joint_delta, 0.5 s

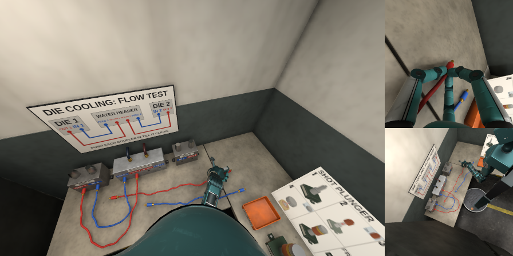R joints 16 -3 93 13 -46 77, 490 -175 44, 47 -66 -59, -54 -74 40, 5, tips 0 -13 151, 5 3 148, -11 6 151. Torso joints 837. Base. Camera 109 8 852, 68 7 -73, 10 -99 0

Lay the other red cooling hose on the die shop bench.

R706609359690438196495t500510495i493496497m513493493 B500500500
